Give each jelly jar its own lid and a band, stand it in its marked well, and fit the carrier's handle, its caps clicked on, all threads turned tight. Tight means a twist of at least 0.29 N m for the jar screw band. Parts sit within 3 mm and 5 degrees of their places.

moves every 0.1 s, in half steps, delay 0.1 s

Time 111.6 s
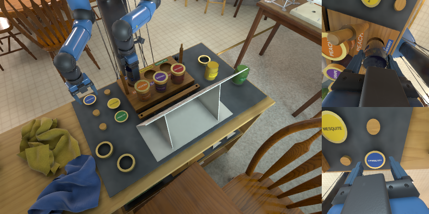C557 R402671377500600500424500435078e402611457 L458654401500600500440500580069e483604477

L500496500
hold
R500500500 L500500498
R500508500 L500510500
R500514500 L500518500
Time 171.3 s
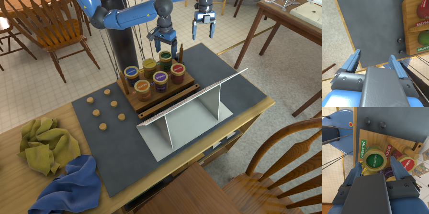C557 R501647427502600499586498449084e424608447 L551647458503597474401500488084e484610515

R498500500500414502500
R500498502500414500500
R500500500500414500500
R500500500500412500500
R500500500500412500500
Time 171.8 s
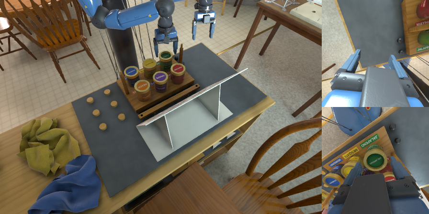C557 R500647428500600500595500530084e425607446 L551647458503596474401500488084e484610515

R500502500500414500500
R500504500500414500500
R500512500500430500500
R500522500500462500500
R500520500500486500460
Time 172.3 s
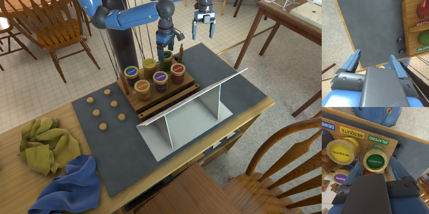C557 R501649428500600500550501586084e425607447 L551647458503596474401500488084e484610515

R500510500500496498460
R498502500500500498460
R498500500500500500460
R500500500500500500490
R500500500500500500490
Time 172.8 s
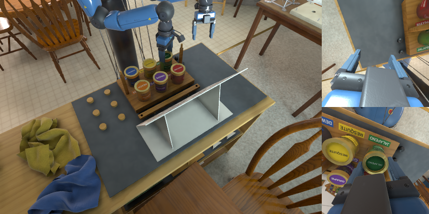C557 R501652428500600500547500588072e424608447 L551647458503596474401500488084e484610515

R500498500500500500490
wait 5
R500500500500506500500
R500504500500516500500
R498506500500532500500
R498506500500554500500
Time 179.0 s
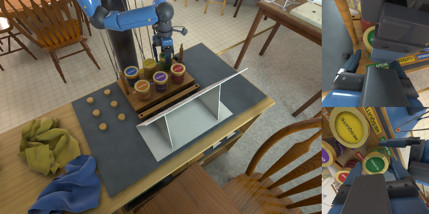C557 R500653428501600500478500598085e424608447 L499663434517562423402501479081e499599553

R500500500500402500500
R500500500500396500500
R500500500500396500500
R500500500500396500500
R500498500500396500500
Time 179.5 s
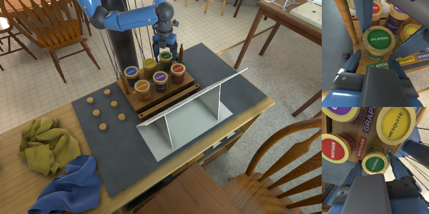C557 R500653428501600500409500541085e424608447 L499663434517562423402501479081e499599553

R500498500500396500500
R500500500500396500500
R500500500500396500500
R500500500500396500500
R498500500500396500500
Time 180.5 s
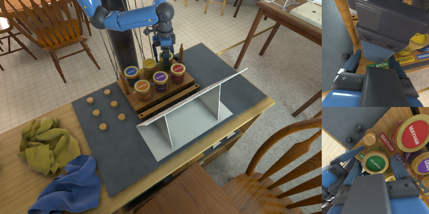C557 R500653428500600501512501401085e424608447 L499663434517562423402501479081e499599553

R500498500500422500500
R500498500500444500500
R500500500500470500500
hold
hold
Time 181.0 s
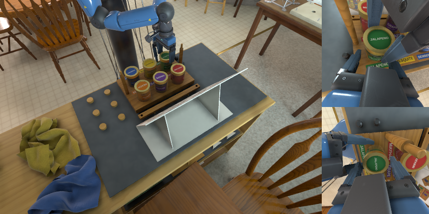C557 R500653428500600500563500422085e424608447 L499663434517562423402501479081e499599553

R500500500500502500460
R500500500500502500460
R500498500500500500460
R500498500500500500460
R498498500500500500490
R498498500500500500490
R500500502500502500490
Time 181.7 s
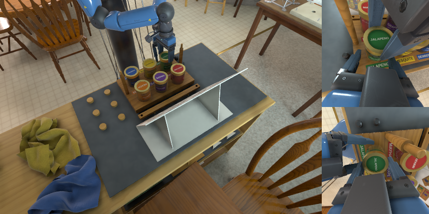C557 R500653428500600500562500422071e424608447 L499663434517562423402501479081e499599553

R500502502500510500500
R500506500500524500500
R500506500500544500500
R500506500500562500500
R500506500500580500500
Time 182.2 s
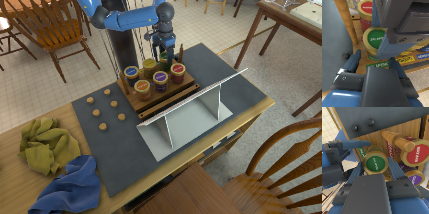C557 R500653428500600500546500411071e424608447 L499663434517562423402501479081e499599553

R500506500500592500500
R500506500500596500500
R500506500500596500500
R500506500500596500500
R500506500500592500500 L502502496
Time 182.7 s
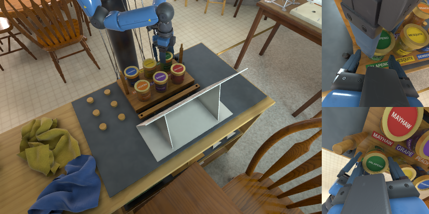C557 R500653428500600501455501410071e424608447 L499663434517562423402501479081e499599553

R500506498500578500500 L503506486500498500500
R500506498500560500500 L504510474500496500500
R500506498500532500500 L505510469500496500500
R500506498500510500500 L506510471500496502500
L504508480
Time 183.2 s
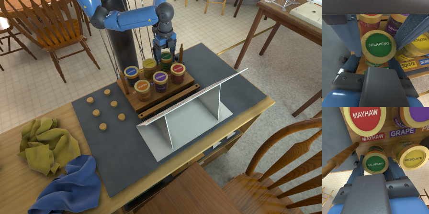C557 R500653428500600501416501446071e424608447 L500665428519562424403500476081e498602549

L505504486500498500500
hold
hold
L500500500500500500460
L500500498500500500460
L500500498500500500460
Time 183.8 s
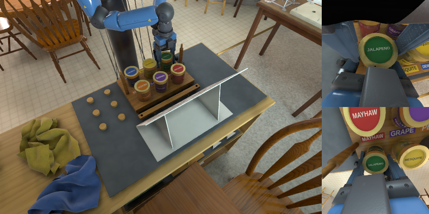C557 R500653428500600501416501446071e424608447 L501666426520562424403500475081e497603546

hold
L500502500500500500460
L498500498500500500490
L498500500500500500490
R500504498500506500500 L500500500500500500490
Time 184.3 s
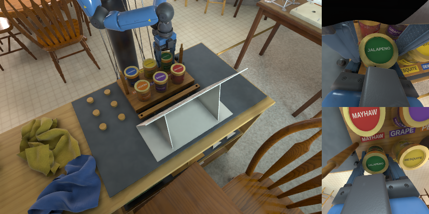C557 R500653428500600501416501446071e424608447 L501666426520562424403500475071e497603545

R500502498500516500500
R500502498500530500500
R500502498500546500500
R500502498500552500500
R500502498500552500500
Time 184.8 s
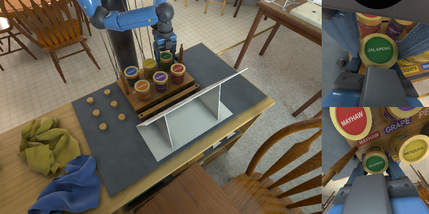C557 R500653428500600501404501471071e424608447 L501666426520562424403501475071e497603546

R498500498500546500500
R498500498500540500500
R498500498500530502500
L500500500
hold
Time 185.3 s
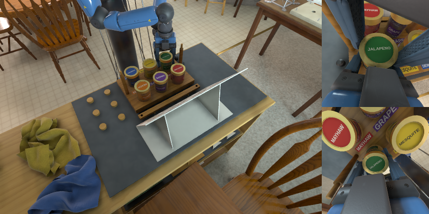C557 R500653428500600501400500505071e424608447 L501666426519562423403500476070e497603546

R500500500
R500500500500504500513 L502500500500498500510
hold
hold
hold
hold
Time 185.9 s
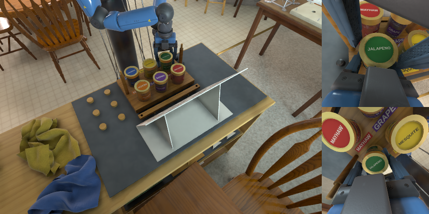C557 R500653428501600500400501506084e424608447 L501666426519561424403500476070e497603546

hold
hold
L500500498
hold
hold
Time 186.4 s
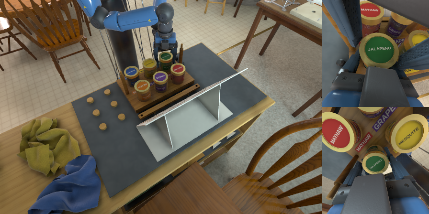C557 R500653428500600500400500507084e424608447 L501666426520561424403500475080e497603546

hold
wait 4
R500492500
R498478500500500500497
R492468499498496498500
R480466498494492495500
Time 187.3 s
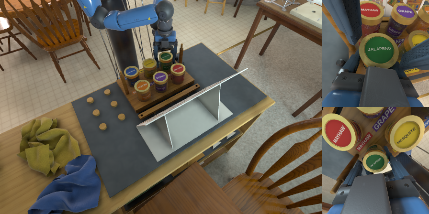C557 R500651428501600500400501507084e424608447 L501666426520562424403500475080e497603545

R457468496485482487500 L499496508
R435468494474468478500 L496488518
R425476492466460475500 L491480531
R425488490462456475500 L488476543500500500503
R433502490456456476500 L488472547502500500500
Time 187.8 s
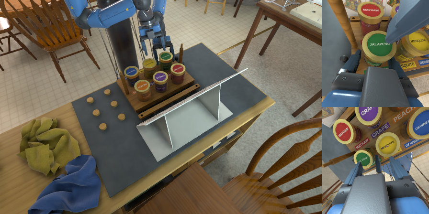C557 R487642426517597484403515482081e403611452 L500664429520562424403500475080e499601549

R441514491452458478500 L490472543
R449528490450460482500 L494464525510502497500
R459542489448464482500 L496450500524508496500
R473554490450468484500 L494444480536514495500
R489562491455472490500 L489446467546520494500
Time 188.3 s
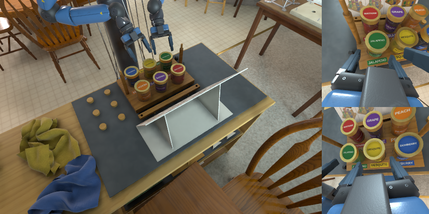C557 R471649424549574454423511437081e365603455 L498652438518571432402505479083e503597556

R507556487469480493500 L482458457550524496500
R521544482486490495500 L480474450550526498500
R522532480 L475488446550526500500
R519522484 L469498446550528502500
R511512491 L460506449549528506500
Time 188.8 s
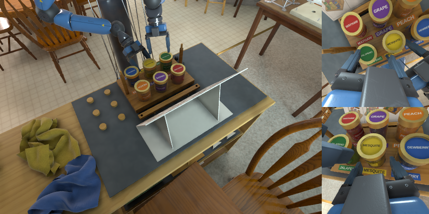C557 R474662419558562447432501427081e363602454 L492644425509594467401512508083e495609526

R502506496 L448512450547526508500
L448516460537522507500
L462520475524516504500
L479526490512508503500
L494530497504502502460
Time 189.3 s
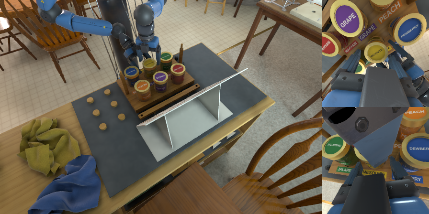C557 R475663418558562447432501427081e365603455 L480648415501600499404501530083e491609493

L500522500500500500460
L500508502498500500460
hold
L500500498500500500460
L500500498500500500460
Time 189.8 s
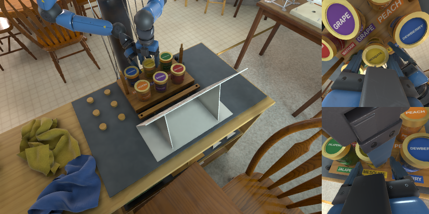C557 R475663418558562447432501427081e365603455 L479653415500600500405500531071e491609493

L500500500500500500490
L500500500500500500490
L500500500500500500490
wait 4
L500502500500506500500
L500504500500516500500
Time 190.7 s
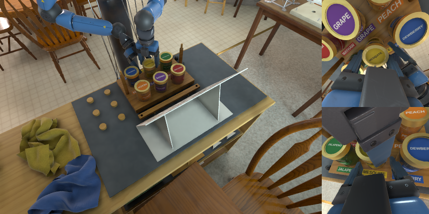C557 R475663418558562447432501427081e365603455 L480653415500600501405500531070e491609492

L500506500500532500500
L498506500500552500500
L498506500500572500500
L498506500500588500500
L498508500500594500500
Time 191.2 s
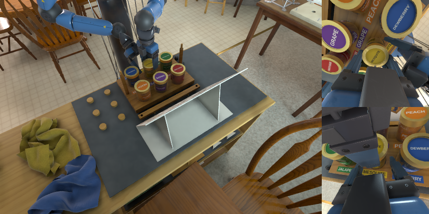C557 R475663418558562447432501427081e365603455 L480653415501600500430500571070e491609492

L498508500500596500500
L496506502500598502500
L496506502502598502500
R505502494 L496506504502588500500
R517506487 L496506504502570500500
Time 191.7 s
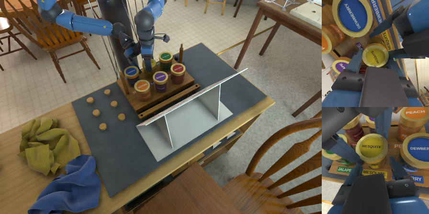C557 R475663418558562447432501427081e365603455 L480653414500600499514501599070e491609492

R523510482 L498506504502546502500
R521510482 L498508504502520502500
R519508484
R513506489498500500460
R507504493500500500460
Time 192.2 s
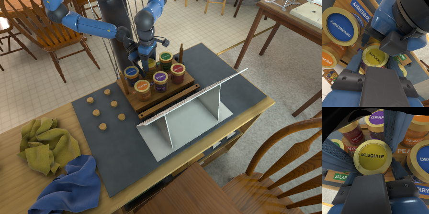C557 R481666414558562447432501427081e371605457 L480653414500600499540501592070e491609492

R502500498500500500460
L499506506
hold
R502498502500500500460
R502498502500500500490
R502498502500500500490
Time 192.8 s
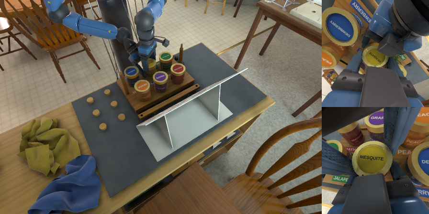C557 R481666413558562447432500427073e372605457 L480653414500600499540501592070e491609493

R502498502500500500490
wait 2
L498506504502506500500
L498504504502516500500
L498502504502530500500
L498502504502546500500
L498502504502552500500
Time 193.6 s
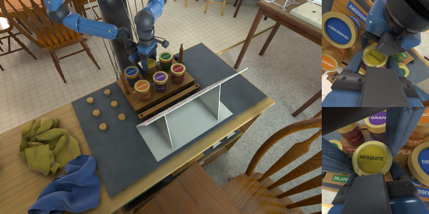C557 R481666413558562446432500427073e372605457 L480653414500600499548501588070e491609493

L498502504502552500500
L498502504502548500500
L498502504500540500500
L501502506500530500500
R502498502 L501502506
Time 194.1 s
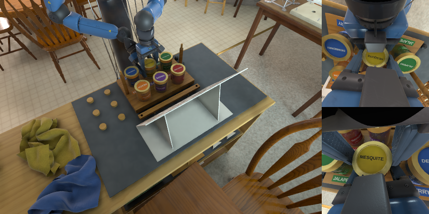C557 R481666413557562445431499428073e372606457 L479653414500600499582500557070e491609493

hold
hold
R500500500500500500500 L500500500500500500500
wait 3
R500500500500500500510 L500500500500500500513
R500500500500500500508
hold
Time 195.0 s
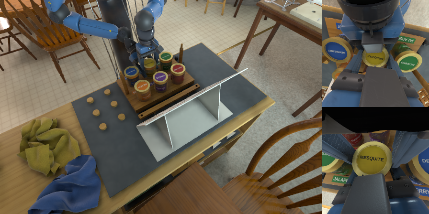C557 R481666413556562445431500428073e373606457 L479653414500600499585501553070e491609493

hold
hold
hold
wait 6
R498498502 L500498502
R493492507500496498500 L500488502502506500500
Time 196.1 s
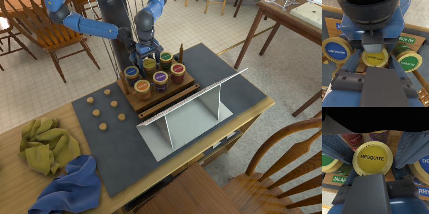C557 R481666413556562445431500428081e373606457 L479653414500600499585501553083e491609493

R485486513 L498476502502504500500
R474480522 L492468495500478500500
R467474531 L485466485498452500500
R465472531 L480470478496432502500
R466470525 L476478474494420503500
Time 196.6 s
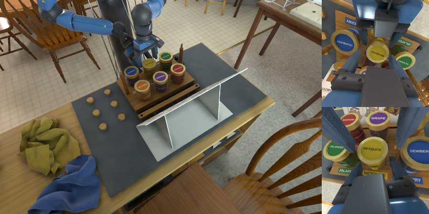C557 R475661419558561446432500427081e365603455 L477646412500600498571501571083e490608490

R467458515 L476484474494414504500
R468440503500502500500 L476486474496412504500
R461432493500504500500 L476492476498414504500
R449434486500506500500 L474496478501414506500
R434456484500508500500 L470500480503414506500
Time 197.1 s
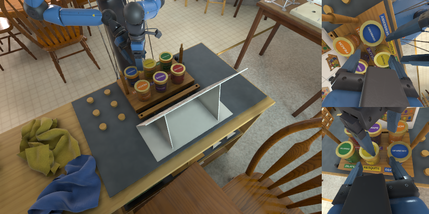C557 R464646421557562445430500428081e354597451 L470642405499600495495505600083e488607484

R426486482500510500500 L469506485504414504500
R434516480500512500500 L467512489504414502500
R452538476500512500500 L465516491506416501500
R484558473500512500500 L469524495506426501500
R511570469498512500500 L474530496504440500500
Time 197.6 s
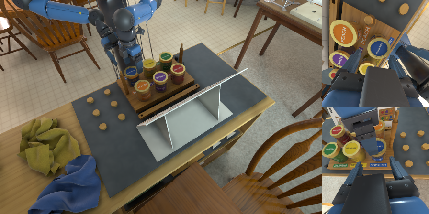C557 R448648415551562440423500436081e342588458 L461645402500600499424501565083e484604478

R525562466500508500500 L486534499502464500500
R527548466 L496530500500488500460
R522534474 L500518500500498500460
R513520483 L500506500500500500460
R505510492 L498500500500502500460
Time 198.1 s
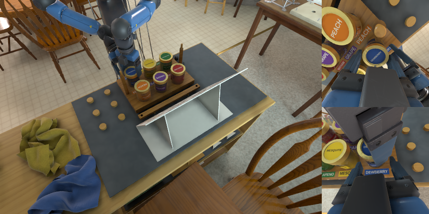C557 R454662407548562438420500439081e355596469 L458653401500600501411500546071e483604477

L500500500498502500490
L500500500500500502490
L500500500500500502490
L500500500500500500500
hold
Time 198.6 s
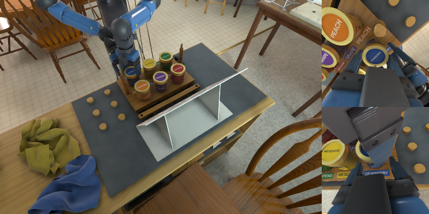C557 R454663406548562438421501439081e357597470 L458653401500600500411500546071e483604477

L500502500500508500500
L500506500500520500500
L500506500500540500500
L500506500500560500500
L500508500500578500500
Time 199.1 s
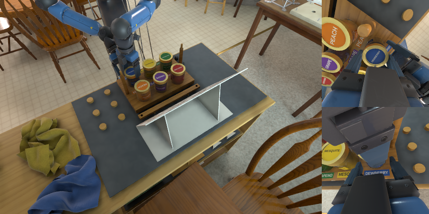C557 R454663406548562438421500439081e357597470 L458653401501600500424501565071e483604477

L498508500500590500500
L498508500502594500500
L498508502502596500500
L498508502500598500500
R500500498 L498508504502596500500
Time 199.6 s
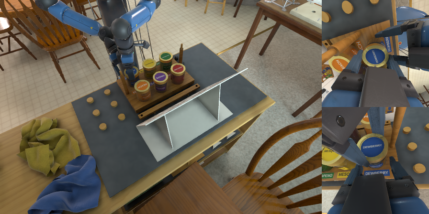C557 R454663406548562438421500439081e357597470 L458653401501600499491501600071e483604477

R507504489 L498508504502582500500
R516508481 L498508504502564500500
R520510476 L499508506502538500500
R518510478
R515508483
